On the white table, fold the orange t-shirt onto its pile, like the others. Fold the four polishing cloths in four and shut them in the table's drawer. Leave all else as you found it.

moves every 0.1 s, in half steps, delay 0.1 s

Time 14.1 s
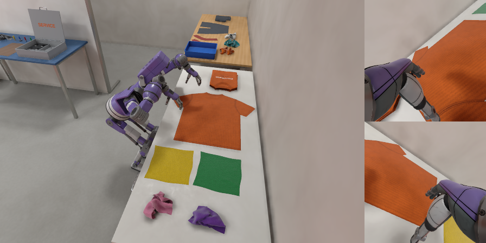C542 R485742566500600500596500470096t515488623i521606624m504606625r487607622e432721509 L524747652500600500404500530096t515512623i521394624m504394625r487393622e486734724

hold
B496497503
B488490511
B477481521
B469475528
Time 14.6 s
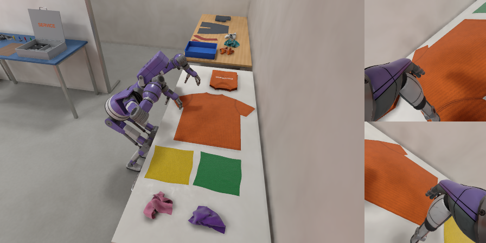C542 R482742567500600500596500473096t515488623i521606624m504606625r487607622e430721508 L518747654499600500404500527096t515512623i521394624m504394625r487393622e478734725

B467473530
B472477526
B481484518
hold
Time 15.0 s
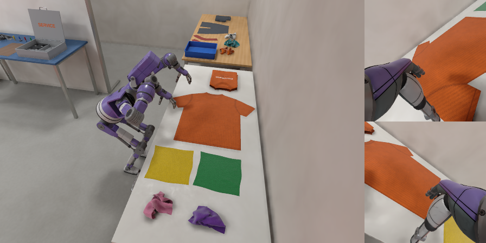C542 R471742567500600500598500481096t515488623i521606624m504606625r487607622e425721505 L501746656500600500402500519096t515512623i521394624m504394625r487393622e456734725

hold
hold
hold
hold
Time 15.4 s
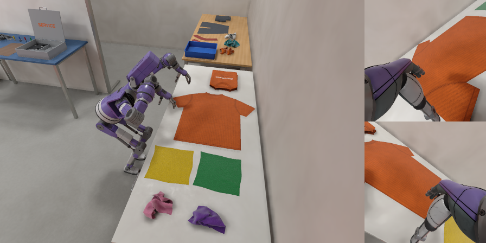C542 R472742567500600500598500481096t515488623i521606624m504606625r487607622e425721505 L501747657500600500402500519096t515512623i521394624m504394625r487393622e456734725

hold
hold
R496502489
R489504476500498500500
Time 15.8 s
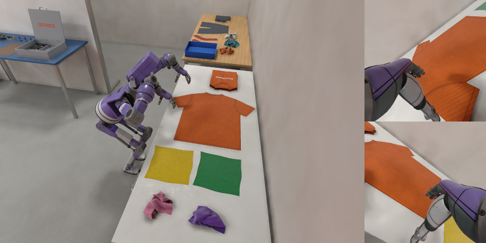C542 R472742567500600500598500481096t515488623i521606624m504606625r487607622e425721504 L501747657500600500402500519096t515512623i521394624m504394625r487393622e456734725

R479508461
R473510450500496500500
R465514438500496500500
R459516434500494500500
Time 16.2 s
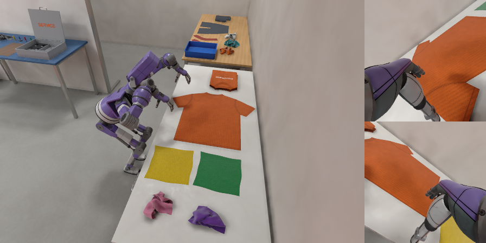C542 R466745556500600500599500483096t515488623i521606624m504606625r487607622e413727497 L501747657500600500402500519096t515512623i521394624m504394625r487393622e456734725

R452516434500494500500
R451516437
R451516441500496500500
R450518446501494502500
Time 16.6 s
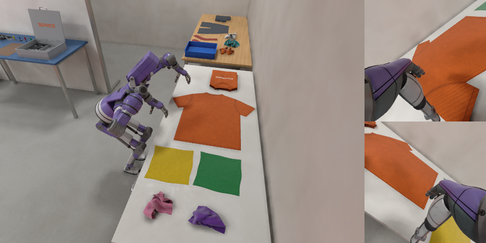C542 R456748543501600500599499487096t515488623i521606624m504606625r487607622e393736492 L501747657500600500402500519096t515512623i521394624m504394625r487393622e456734725

R449518448499494503500
R449518453499494503500
R443520455501496504500
R442518458500496506500
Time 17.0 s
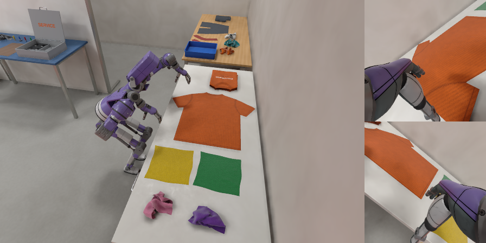C542 R444752533499600500600501491096t515488623i521606624m504606625r487607622e372744493 L501747657500600500402500519096t515512623i521394624m504394625r487393622e456734725

R439518461500496506500
R436520464500494504500
R430520466500494504500
R429520471500496506500
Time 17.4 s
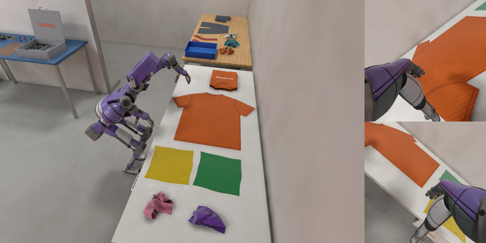C542 R430756525496600500600504495096t515488623i521606624m504606625r487607622e353751500 L501747657500600500402500519096t515512623i521394624m504394625r487393622e456734725

R433520475500496506500
R441516479500496504500e441522543
R454512485500498504500e453512534
R467510491501498504500
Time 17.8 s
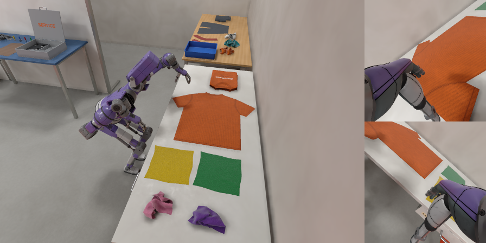C542 R417760520492600500600508498096t515488623i521606624m504606625r487607622e340756510 L501746657500600500402500519096t515512623i521394624m504394625r487393622e456734725

R483506495
hold
hold
hold
hold
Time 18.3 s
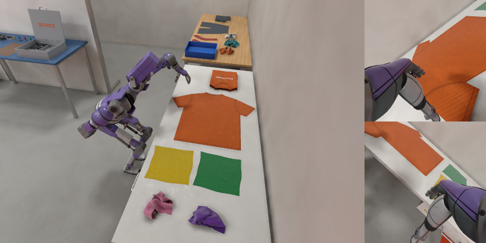C542 R415761520491600501600509499096t515488623i521606624m504606625r487607622e338757511 L501747657500600500402500519096t515512623i521394624m504394625r487393622e456734725

R511500500498504501500t500502501i500498501m500497500r500497500 L498502501500504500500t500498501i500502501m500503500r500503500
R522500501497508499500t500508501i500492501m500492500r500492500 L498504501500508500500t500492501i500508501m500508500r500508500
R533500503499514498500t500511501i500489501m500488500r500488500 L496506501500512500500t500489501i500511501m500512500r500512500
R544500503499518498500t500512500i500487500m500488500r500488500 L494508502500516500500t500488500i500513500m500512500r500512500
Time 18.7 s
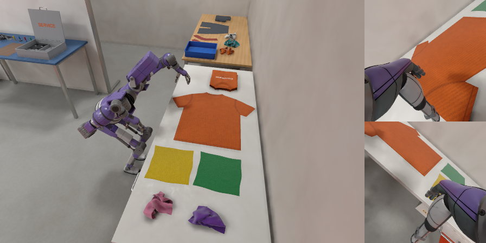C542 R419761520492600500599508493089t515495624i521598626m504599625r488599622e341755509 L501747657500600500403500524088t515505624i521402626m504401625r488401622e455735726

R553500504499522498500t500512500i500489500m500488500r500488500 L494512502500520500500t500488500i500511500m500512500r500512500
R559500504499526498500t500513500i500488500m500488500r500488500 L494514502500524500500t500487500i500512500m500512500r500512500
R561502503499528496500t500514500i500488500m500488500r500488500 L492512501500524500500t500486500i500512500m500512500r500512500
R560502506499528496500t500513500i500488500m500488500r500488500 L490514502500524500500t500487500i500512500m500512500r500512500
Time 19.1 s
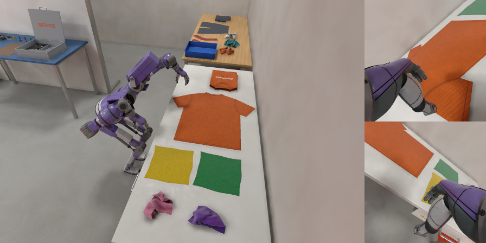C542 R431761520493600501596507475058t515510624i521583625m504584625r488584622e350748502 L499750657500600500408500540058t515490624i521417625m504416625r488416622e452737728

R558502506499528496500t500503500i500499500m500499500r500494500 L492514501500524500500t500497500i500501500m500501500r500506500
R555502505497526497500t501514498i500493499m500496499r500495500 L492514503498524501500t501486498i500507499m500504499r500505500
R555502505497526497500t500501500i500497500m500496500r500497500 L492514503498524501500t500499500i500503500m500504500r500503500
R554502508499528496500t500502500m500495500 L492516503500524500500t500498500m500505500
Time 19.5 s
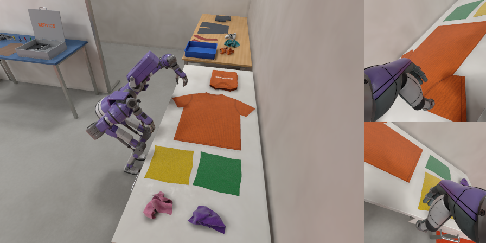C542 R444761522495600501590505456039t516522623i521575625m504578625r488576622e366743495 L497753658500600500417500556039t516478623i521425625m504422625r488424622e448739731

R551504507499528496500t500501500i500498500m500499500 L492516501500524500500t500499500i500502500m500501500
R551504507499528498500t501516497i500491498m500497499 L492516501500526500500t501484497i500509498m500503499
R548504508499526498500t500503500i500497500m500499500 L492516503500524500500t500497500i500503500m500501500
R546504509497526497500t499496501i500502501 L492516503500524500500t499504501i500498501
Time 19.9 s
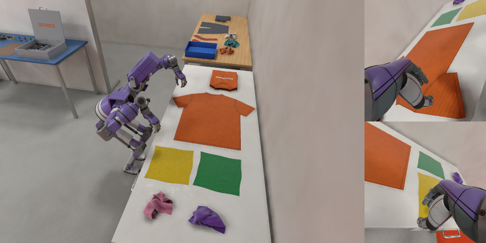C542 R455762523497600501579503438027t516529623i521569624m504574625r488575622e384742491 L496756658500600500428500570027t516471623i521431624m504426625r488425622e445741733

R544504509497528497500t499490502 L492516501500524500500t499510502
R541504508499528498500e575494502 L492518501500524500500
R540506509499526498500i500501500e564484506 L492518503500524500500i500499500
R540504511497526499500e555470510 L492518503500522500500e495504504
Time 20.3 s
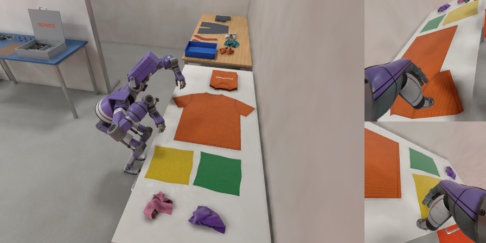C542 R464763525499600500565501424040t515520625i521574626m504575625r488575622e400741492 L494760658501600500442500582039t515480625i521426626m504426625r488425622e443743734

R538506511499528498500e548460514 L492518501501520502500e493502505
R536508510500528500500e542456515 L492520501501520502500
R536510510500526500500e545462518 L492518501498520501500
R534512511500526500500e546468519 L492520501498518501500
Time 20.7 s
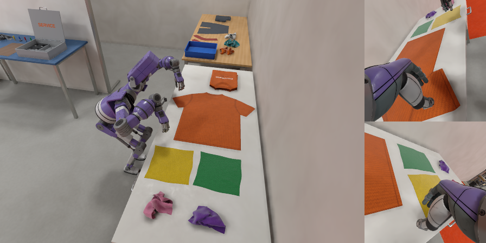C542 R472764527499600500548501412040t515520625i521574626m504575625r488575622e410733495 L492764659500600500455500589040t515481625i521426626m504426625r488425622e441743735

R534514511500528500500e546474519 L491520499500518500500
R531516510500528500500e544476522 L491520499500518500500
R532518512498528501500e545474524 L491522499500520500500
R533520514499526498500e546482526 L491522499500520500500
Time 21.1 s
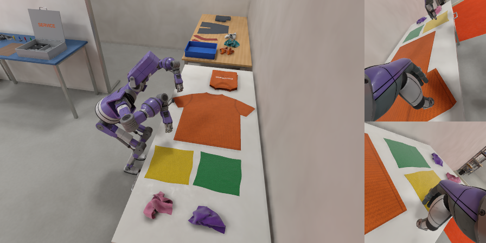C542 R479768530499600500529500404040t515519625i521574626m504575625r488575622e420727500 L490768658500600500468500595040t515481625i521426626m504426625r488425622e440744735

R531522514499526498500e543488525 L493522498500518500500
R528522511500526500500e541490525 L493522498500518500500
R528522513500526500500e542492527 L491522499500520500500
R526524514500528500500e543494529 L490522497500520500500
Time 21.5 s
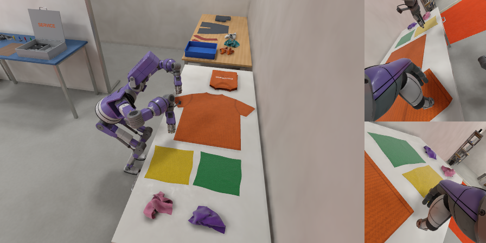C542 R485772532499600500509500400040t515519625i521574626m504575625r488575622e429725506 L489773658500600500482500598040t515481625i521426626m504426625r488425622e440745735

R524526514500526500500e538496527 L490524497500518500500
R522524513500526500500e536496527 L492524496500518500500
R519524512500524500500e531496525 L493522498500516500500
R517520511500522500500e526492525 L493518498500514500500
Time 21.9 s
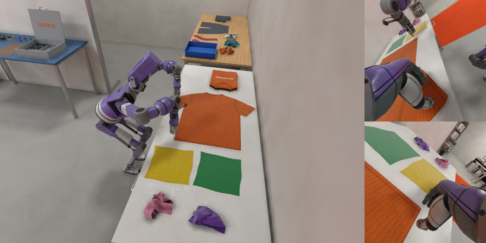C542 R490778535499600500490500401040t515519625i521574626m504574625r488575622e437724511 L487778658500600500495500600040t515481625i521426626m504426625r488425622e441746735

R512514510500516500500e518488521 L495514498500512500500
R507510508499510498500e512490515 L497510499500508500500
R503506503e505494507 L498506501
R502502499500502500500
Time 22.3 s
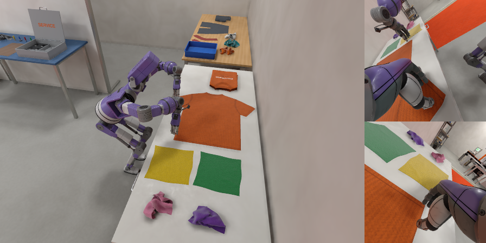C542 R492780537500600500481500402040t515519625i521574626m504574625r488575622e440722515 L486780657500600500501500600040t515481625i521426626m504426625r488425622e441747735

R500500500
hold
hold
R499502498 L501502497
R499506498 L503506497
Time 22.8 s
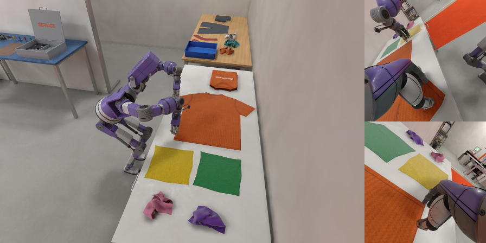C542 R492780537499600500481500402040t515519625i521574626m504574625r488575622e440722515 L486781657500600500501500600040t515481625i521426626m504426625r488425622e441747735

R500514496 L504512494
R500518494 L505516492500502500500
R500520494 L505520490
R500520494 L505520492
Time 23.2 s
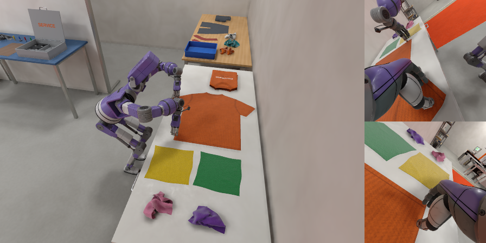C542 R492784536499600500481500402040t515519625i521574626m504574625r488575622e440724514 L487784656500600500502500600040t515481625i521426626m504426625r488425622e443748734

R500520494502498499500 L505518492
R500518494 L507518491
R500514496 L505514492
R501508497 L502508495
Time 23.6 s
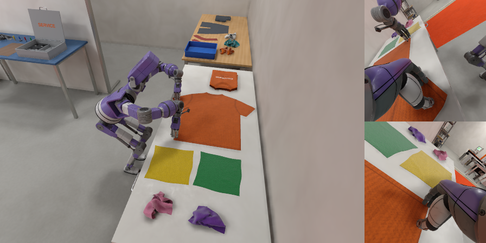C542 R492788534500600501482501402040t515519625i521574626m504574625r488575622e440726513 L488788654500600500502500600040t515481625i521426626m504426625r488425622e445749733

hold
L500502500
L500500500501500502500
R500502500
